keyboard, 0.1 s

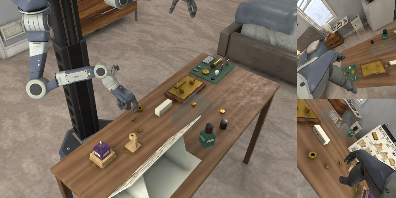R -101 977 1046, 0 100 -9, 94 -3 -34, 50, tips 15 14 124, 24 79 125, 7 79 125, -10 40 66, -21 39 59. L 173 645 1411, 0 100 0, -92 0 40, 96, tips 15 12 123, 21 -106 124, 4 -106 125, -13 -107 122, -28 -104 102. Base. Camera 1091, 0 66 75, 100 0 0

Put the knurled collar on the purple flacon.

R> d11 f6 w20 i1 q3 L> d1 f5 w20 q2
